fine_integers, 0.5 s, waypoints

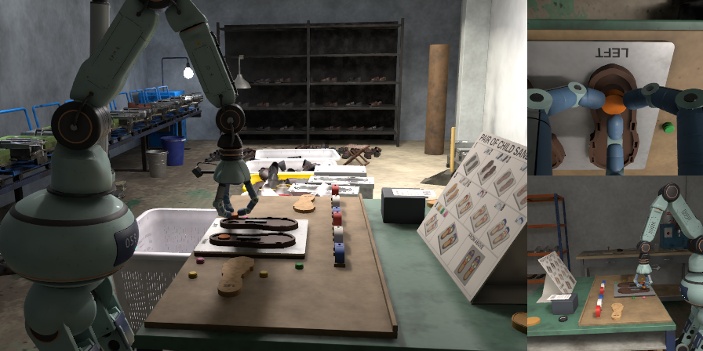R 347 58 912, 0 1 -100, 49 87 1, 22, tips 0 -20 132, 16 9 132, -16 9 132. Base. Camera 593 -1249 1299, -12 97 -21, 99 12 -1
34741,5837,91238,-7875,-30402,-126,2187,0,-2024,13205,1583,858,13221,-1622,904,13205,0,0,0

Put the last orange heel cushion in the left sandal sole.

34767,5606,90538,-7888,-30423,-21,709,0,-1892,13124,1383,758,13121,-1338,716,13062,0,-14,0
